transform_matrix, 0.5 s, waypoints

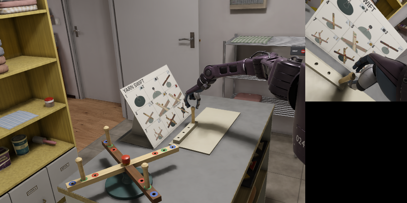R 170 -733 118, 0 0 -100, 73 -68 0, 31, tips 12 17 104, 20 62 106, 5 61 105, -8 34 56, -18 33 50. Base. Camera 532 480 666, -13 -92 -38, -98 17 -7
matrix: 0.685 0.729 -0.002 0.170 0.729 -0.685 0.000 -0.733 -0.001 -0.001 -1.000 0.118; gripper: 0.031; thumb: 0.012 0.017 0.104; index: 0.020 0.062 0.106; middle: 0.005 0.061 0.105; ring: -0.008 0.034 0.056; little: -0.018 0.033 0.050
base: 0.000 0.000 0.000

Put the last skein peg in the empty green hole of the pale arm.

matrix: 0.685 0.729 -0.002 0.171 0.729 -0.685 -0.001 -0.733 -0.002 0.000 -1.000 0.089; gripper: 0.032; middle: 0.005 0.062 0.106; little: -0.018 0.033 0.049
